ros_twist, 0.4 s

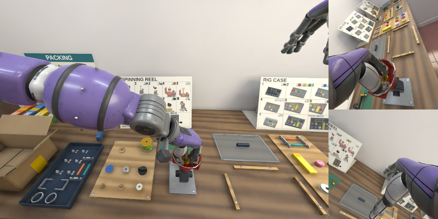R 530 -325 458, 0 0 -100, 100 0 0, 96, tips 15 -12 123, 21 106 124, 4 106 125, -13 107 122. L 422 -52 163, 0 1 -100, -43 90 1, 18, tips 16 -31 124, 24 -63 126, 6 -64 124, -10 -43 56. Base. Head 3 34. Camera 178 4 519, 82 4 -56, 5 -100 0

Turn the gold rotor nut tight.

right_twist: {linear: {x: 0.000, y: 0.000, z: 0.000}, angular: {x: 0.00, y: 0.00, z: 0.00}}
right_gripper: {position: 0.096}
right_thumb: {thumb_x: 0.000, thumb_y: 0.000, thumb_z: 0.000}
right_index: {index_x: 0.000, index_y: 0.000, index_z: 0.000}
right_middle: {middle_x: 0.000, middle_y: 0.000, middle_z: 0.000}
right_ring: {ring_x: 0.000, ring_y: 0.000, ring_z: 0.000}
left_twist: {linear: {x: 0.002, y: -0.002, z: 0.001}, angular: {x: 0.00, y: 0.00, z: -1.28}}
left_gripper: {position: 0.002}
left_thumb: {thumb_x: -0.003, thumb_y: 0.000, thumb_z: 0.000}
left_index: {index_x: 0.000, index_y: 0.000, index_z: 0.000}
left_middle: {middle_x: 0.000, middle_y: 0.000, middle_z: 0.000}
left_ring: {ring_x: 0.000, ring_y: 0.000, ring_z: 0.000}
cmd_vel: {linear: {x: 0.000, y: 0.000}, angular: {z: 0.000}}
head: {pan: 0.00, tilt: 0.00}
